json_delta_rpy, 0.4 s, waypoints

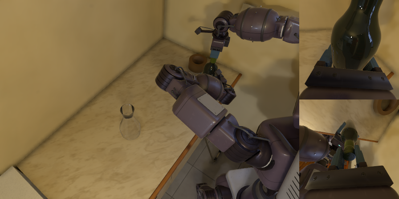R 608 187 328, 0 0 -100, 91 -41 0, 30. L 615 186 168, 97 25 -9, 25 -97 0, 72. Camera -176 596 1063, 60 -7 -80, -13 -99 -1

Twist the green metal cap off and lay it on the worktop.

{"right": {"rotation": {"roll": 0.0, "pitch": 0.0, "yaw": 9.0}, "grip": 0.01}, "left": {"position": {"x": -0.7, "y": -0.6, "z": 2.1}, "rotation": {"roll": 0.3, "pitch": 0.4, "yaw": -1.5}, "grip": 0.66}}
